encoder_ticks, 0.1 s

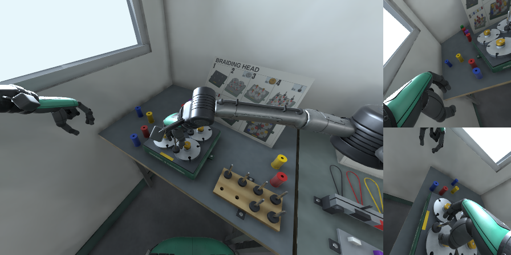R joints 89 30 -84 117 56 -69 48, 439 63 116, 0 0 -100, 75 67 0, 36, tips 15 20 125, 23 71 126, 7 72 126, -10 41 65, -22 40 58. L joints 68 98 -58 116 91 -53 6, 467 388 157, 0 0 -100, -96 26 0, 38, tips 15 -20 124, 24 -73 125, 6 -73 126, -10 -40 66, -21 -39 60. Torso joints 216. Base. Head 1 36. Camera 156 2 468, 71 1 -71, 2 -100 0
3056,2391,1098,3378,2683,1264,2595,36,15,20,125,23,71,126,7,72,126,-10,41,65,-22,40,58,2821,3157,1393,3370,3084,1447,2111,38,15,-20,124,24,-73,125,6,-73,126,-10,-40,66,-21,-39,60,216,0,0,2048,2059,2457

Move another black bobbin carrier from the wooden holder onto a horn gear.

3091,2411,1147,3395,2770,1242,2534,32,15,24,125,23,71,126,6,71,125,-10,41,66,-22,40,59,2820,3157,1393,3370,3083,1446,2112,38,15,-20,124,23,-73,125,6,-73,126,-10,-40,66,-21,-39,60,216,0,0,2048,2061,2458
